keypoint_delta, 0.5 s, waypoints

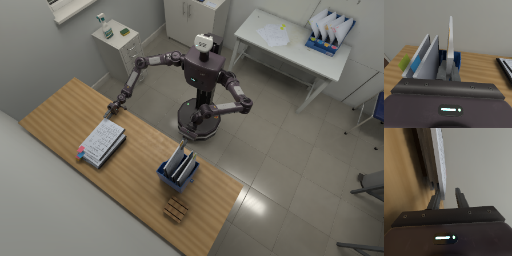R -647 1399 783, -45 0 -89, 0 -100 0, 36. L -31 1158 444, -47 37 -80, -86 0 51, 9. Base. Camera 2256, 3 89 45, 100 -3 0

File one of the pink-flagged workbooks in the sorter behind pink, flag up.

R510512510499496500500505500 L500563501508499495492500504 B500500500
